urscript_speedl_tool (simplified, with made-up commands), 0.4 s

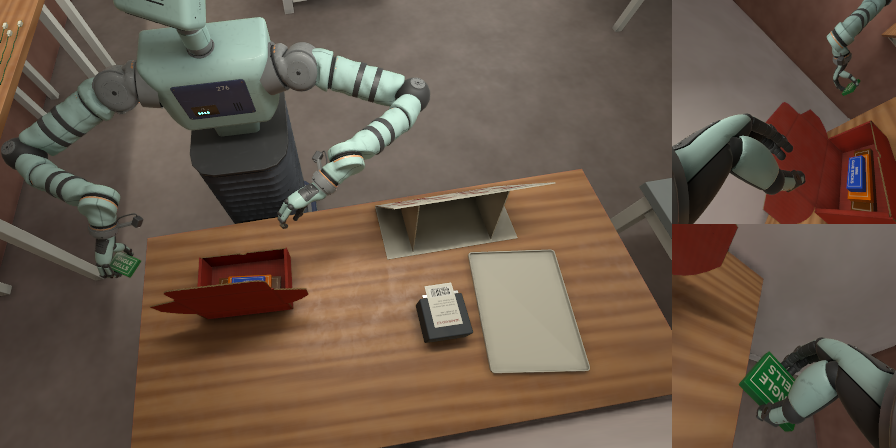R -621 899 318, 0 100 1, -35 1 -94, 48, tips 13 8 105, 18 69 105, 3 69 105. L -144 773 383, -39 87 -30, 65 49 58, 26, tips 13 -20 105, 18 -59 105, 3 -59 106. Base. Camera 1053, -4 90 43, 100 4 0

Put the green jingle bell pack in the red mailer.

right: speedl(in_tool([0.251, -0.078, 0.004, 0.00, 0.00, -0.38]), a=5)
right: rq_move(151)
right: set_thumb([0.000, 0.000, 0.000])
right: set_index([0.000, 0.000, 0.000])
right: set_middle([0.000, 0.000, 0.000])
left: speedl(in_tool([-0.001, 0.000, 0.001, 0.00, 0.00, 0.00]), a=5)
left: rq_move(173)
left: set_thumb([0.000, 0.000, 0.000])
left: set_index([0.000, 0.000, 0.000])
left: set_middle([0.000, 0.000, 0.000])
set_base([0.000, 0.000, 0.000])
